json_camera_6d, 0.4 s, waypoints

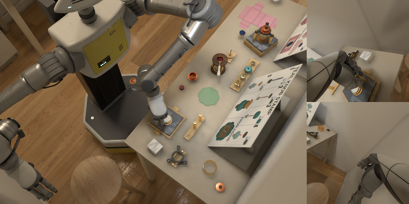R -401 283 1080, 8 44 90, 71 60 -36, 104, tips 9 -10 133, 25 112 135, 7 113 135, -11 113 131. L 18 76 1337, 9 44 90, -39 -81 43, 5, tips 16 -37 134, 26 -59 136, 6 -59 135, -11 -46 60. Base. Camera 1301, -8 -44 -89
{"right": {"position": [-0.401, 0.283, 1.080], "rotation": [0.697, -0.667, 0.263, 0.712, 0.604, -0.358], "gripper": 0.104, "thumb": [0.009, -0.010, 0.133], "index": [0.025, 0.112, 0.135], "middle": [0.007, 0.113, 0.135], "ring": [-0.011, 0.113, 0.131]}, "left": {"position": [0.018, 0.076, 1.337], "rotation": [-0.919, 0.383, -0.098, -0.385, -0.814, 0.434], "gripper": 0.005, "thumb": [0.016, -0.037, 0.134], "index": [0.026, -0.059, 0.136], "middle": [0.006, -0.059, 0.135], "ring": [-0.011, -0.046, 0.060]}, "base": [0.000, 0.000, 0.000]}

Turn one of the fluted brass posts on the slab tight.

{"right": {"position": [-0.402, 0.283, 1.080], "rotation": [0.698, -0.666, 0.264, 0.712, 0.603, -0.359], "gripper": 0.104, "thumb": [0.009, -0.010, 0.133], "index": [0.025, 0.112, 0.135], "middle": [0.007, 0.113, 0.135], "ring": [-0.011, 0.113, 0.131]}, "left": {"position": [0.019, 0.075, 1.337], "rotation": [-0.750, 0.620, -0.231, -0.656, -0.655, 0.376], "gripper": 0.017, "thumb": [0.015, -0.032, 0.134], "index": [0.026, -0.070, 0.136], "middle": [0.006, -0.067, 0.135], "ring": [-0.011, -0.045, 0.063]}, "base": [0.000, 0.000, 0.000]}
